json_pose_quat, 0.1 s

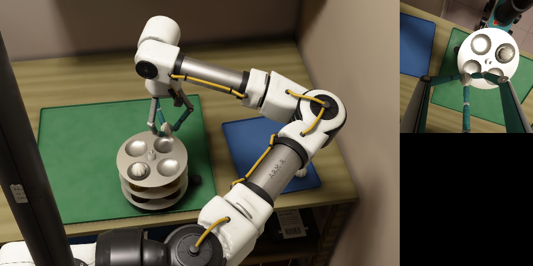R 523 -170 184, 0 0 -100, 11 99 0, 30, tips 0 -20 199, 18 10 199, -20 11 199. Base. Camera -328 -182 1164, 64 -6 -76, -8 -100 1
{"arm": {"position": [0.523, -0.170, 0.184], "rotation": [0.001, 0.055, 0.998, -0.002], "gripper": 0.030, "thumb": [0.000, -0.020, 0.199], "index": [0.018, 0.010, 0.199], "middle": [-0.020, 0.011, 0.199]}, "base": [0.000, 0.000, 0.000]}

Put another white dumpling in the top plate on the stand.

{"arm": {"position": [0.501, -0.114, 0.181], "rotation": [0.001, 0.046, 0.999, -0.002], "gripper": 0.015, "thumb": [0.000, -0.017, 0.198], "index": [0.014, 0.007, 0.198], "middle": [-0.015, 0.009, 0.198]}}
